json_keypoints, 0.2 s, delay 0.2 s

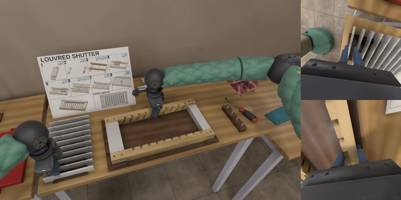R 742 -10 32, 0 0 -100, 100 -1 0, 34. L 539 423 74, 0 0 -100, 100 -1 0, 16. Base. Camera 139 193 736, 68 -21 -70, -29 -96 1
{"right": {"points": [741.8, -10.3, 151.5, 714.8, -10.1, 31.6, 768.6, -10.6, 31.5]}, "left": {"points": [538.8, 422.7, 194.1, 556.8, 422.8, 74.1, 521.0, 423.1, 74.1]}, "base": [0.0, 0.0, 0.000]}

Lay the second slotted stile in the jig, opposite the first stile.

{"right": {"points": [743.2, -10.4, 143.4, 733.2, -10.6, 23.5, 753.2, -10.8, 23.4]}, "left": {"points": [538.4, 422.9, 194.1, 556.5, 422.8, 74.1, 520.7, 423.2, 74.0]}, "base": [0.0, 0.1, 0.000]}
